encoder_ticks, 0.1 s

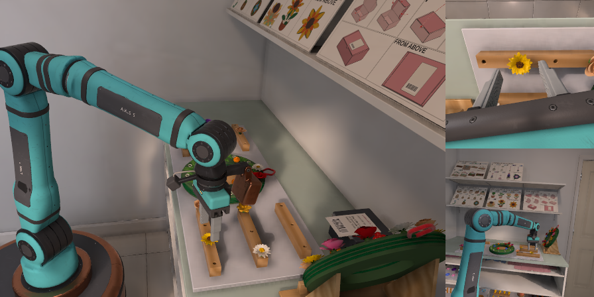R joints 25 3 100 0 77 -50, 620 -266 931, 0 0 -100, -41 91 0, 58. Base. Camera 629 -953 1499, 2 89 -46, 100 0 4
2337,2078,3185,2046,2928,1482,58,0,0,2048

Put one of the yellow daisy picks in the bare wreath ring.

2337,2078,3189,2047,2924,1482,58,0,0,2048
